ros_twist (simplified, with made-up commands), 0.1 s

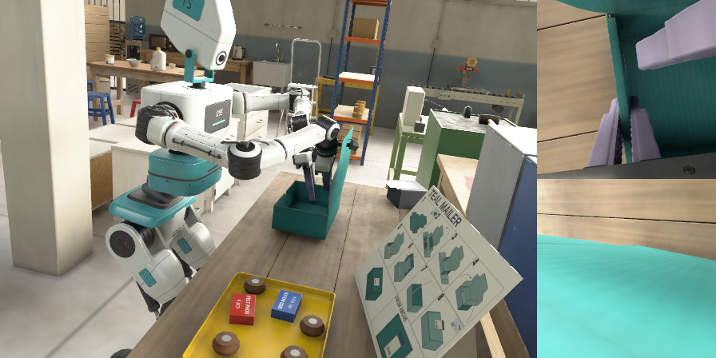R 522 82 99, 4 51 -86, 0 -86 -51, 0. L 472 116 43, 28 1 -96, 0 -100 -1, 10. Base. Camera 717 -1333 579, -26 91 -32, 95 30 9

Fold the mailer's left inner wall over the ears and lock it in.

right_twist: {linear: {x: -0.063, y: -0.240, z: 0.085}, angular: {x: -0.11, y: -0.05, z: -0.06}}
right_gripper: {position: 0.030}
left_twist: {linear: {x: -0.067, y: 0.010, z: 0.221}, angular: {x: -0.03, y: 0.05, z: -0.01}}
left_gripper: {position: 0.024}
cmd_vel: {linear: {x: 0.000, y: 0.000}, angular: {z: 0.00}}
